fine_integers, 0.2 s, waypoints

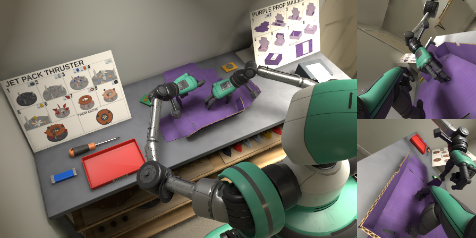R 556 -45 17, 16 -1 -99, 15 99 1, 75, tips 13 3 125, 23 95 125, 6 91 125, -10 41 59, -21 40 53. L 616 52 94, 38 -46 -80, 8 88 -47, 33, tips 15 -14 109, 15 -80 109, 6 -44 75, -10 -40 66, -21 -39 59. Base. Camera -149 503 1035, 55 -27 -79, -43 -90 1
55610,-4532,1742,2248,29720,22,7510,1344,284,12456,2340,9461,12537,628,9127,12526,-975,4090,5871,-2144,4017,5313,61567,5219,9416,-332,26546,-6905,3288,1533,-1391,10887,1547,-8007,10921,625,-4351,7454,-975,-4010,6584,-2103,-3934,5934,0,0,0

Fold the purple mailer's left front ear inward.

55651,-4796,275,2231,29783,-10,7585,1538,187,12431,2334,9240,12563,627,9295,12526,-974,4138,6127,-2130,4029,5432,58525,6887,9515,-3597,26964,-6321,3301,1537,-1378,10839,1550,-8010,10917,696,-4351,7399,-975,-4068,6639,-2109,-3929,6002,-12,-12,-7
